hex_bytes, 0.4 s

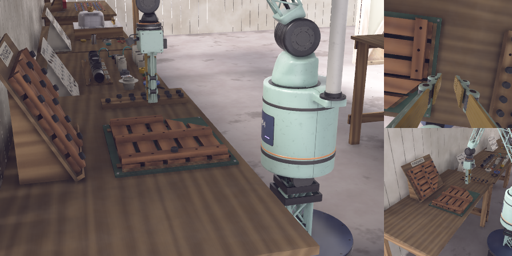R -156 519 1867, 0 100 -3, -23 3 97, 36. Base. Camera 613, 0 33 94, 100 1 0

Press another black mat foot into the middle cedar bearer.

7FACB77FD800800800CC5800800800
